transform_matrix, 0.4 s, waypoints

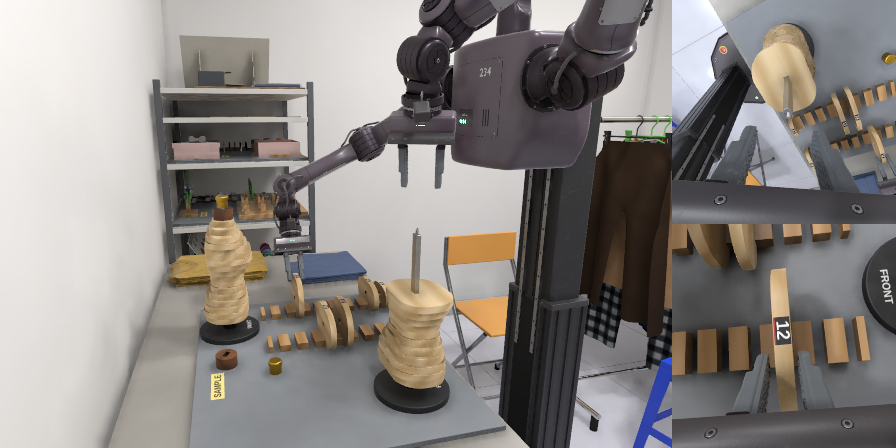R 475 -368 115, 1 48 -87, 100 -5 -1, 25. L 349 161 468, -13 -20 -97, 84 -55 0, 49. Base. Camera 736 898 580, -28 -93 -23, -96 29 0
right matrix: 0.048 0.999 0.014 0.475 0.873 -0.049 0.485 -0.368 0.485 -0.011 -0.875 0.115; gripper: 0.025
left matrix: 0.529 0.838 -0.131 0.349 0.813 -0.545 -0.203 0.161 -0.242 0.001 -0.970 0.468; gripper: 0.049
base: 0.000 0.000 0.000

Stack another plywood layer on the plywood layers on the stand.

right gripper: 0.000
left matrix: 0.529 0.838 -0.132 0.349 0.813 -0.545 -0.203 0.161 -0.242 0.000 -0.970 0.468
